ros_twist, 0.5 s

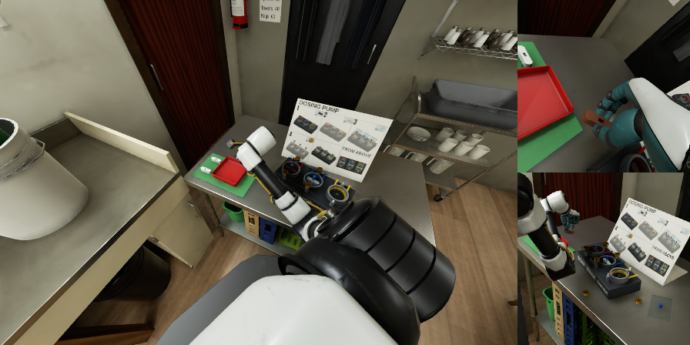R 478 -392 143, 7 -5 -100, 82 -57 9, 11, tips 15 34 124, 24 59 126, 6 59 125, -10 42 56, -22 42 51. Base. Head -40 50. Camera 50 -54 682, 49 -41 -77, -64 -77 0

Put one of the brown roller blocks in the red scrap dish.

twist: {linear: {x: 0.000, y: 0.000, z: 0.000}, angular: {x: 0.00, y: 0.00, z: 0.00}}
gripper: {position: 0.000}
thumb: {thumb_x: 0.000, thumb_y: 0.000, thumb_z: 0.000}
index: {index_x: 0.000, index_y: 0.000, index_z: 0.000}
middle: {middle_x: 0.000, middle_y: 0.000, middle_z: 0.000}
ring: {ring_x: 0.000, ring_y: 0.000, ring_z: 0.000}
little: {little_x: 0.000, little_y: 0.000, little_z: 0.000}
cmd_vel: {linear: {x: -0.015, y: -0.055}, angular: {z: 0.534}}
head: {pan: 0.00, tilt: 0.00}
